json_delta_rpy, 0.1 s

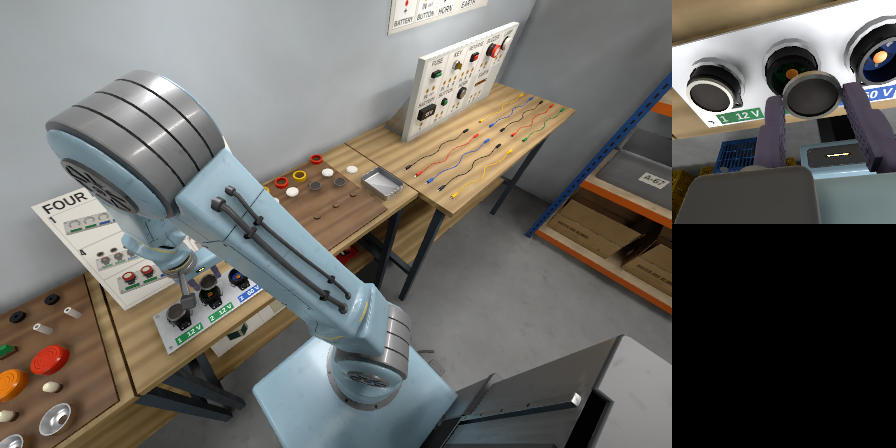R 439 197 879, -1 0 -100, 0 -100 0, 41. Base. Camera -2 135 1466, 49 -41 -77, -65 -76 0

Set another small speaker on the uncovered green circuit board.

{"arm": {"position": {"x": -1.7, "y": 2.6, "z": -7.2}, "rotation": {"roll": -0.1, "pitch": -0.2, "yaw": -0.2}, "grip": 0.49}}
